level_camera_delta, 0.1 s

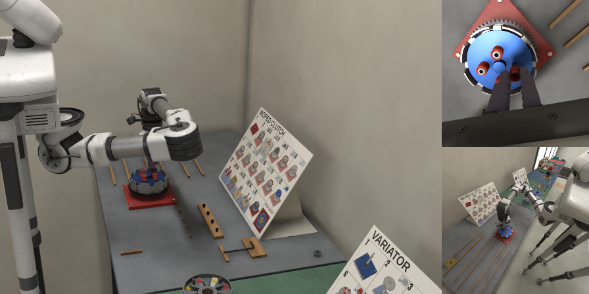R -206 786 1662, 0 100 -1, 28 1 96, 16. Base. Camera 903, 1 40 92, 100 -3 0

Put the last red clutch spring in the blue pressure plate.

R500505500500500500497 B500500500
